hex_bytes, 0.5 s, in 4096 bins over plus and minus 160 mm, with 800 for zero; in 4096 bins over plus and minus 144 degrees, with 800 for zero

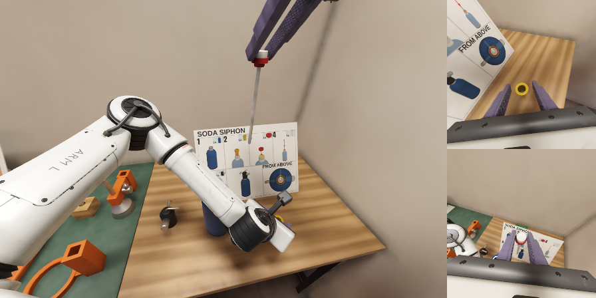R 72 20 341, -26 69 68, 93 0 36, 31. L 182 480 258, 52 72 46, 66 0 -75, 58. Base. Camera 542, 0 60 80, 100 0 0

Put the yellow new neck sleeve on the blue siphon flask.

800800800800800800D6D7FF80582A800800800DB2800800800
